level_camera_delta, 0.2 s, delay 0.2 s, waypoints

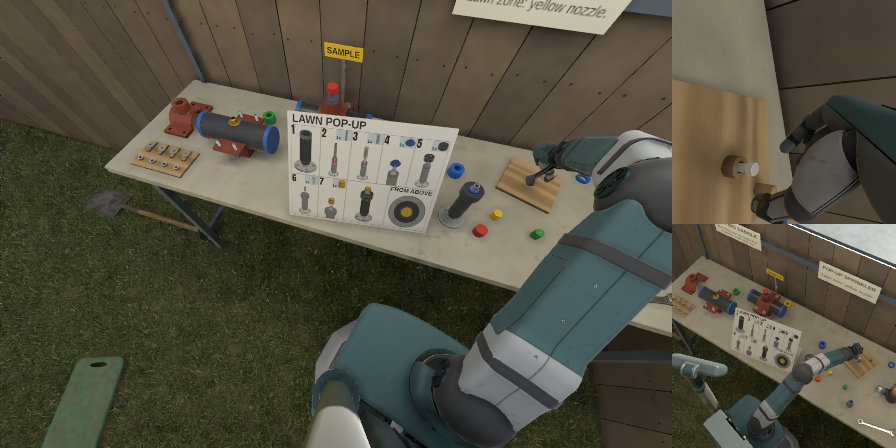R 651 586 515, 55 83 0, 1 0 100, 34, tips 15 13 124, 15 79 125, 6 44 74. Base. Camera 658, 0 88 48, 100 0 0

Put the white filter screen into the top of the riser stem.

R500503500500500500494t500503500i500495500m500500500 B500500500
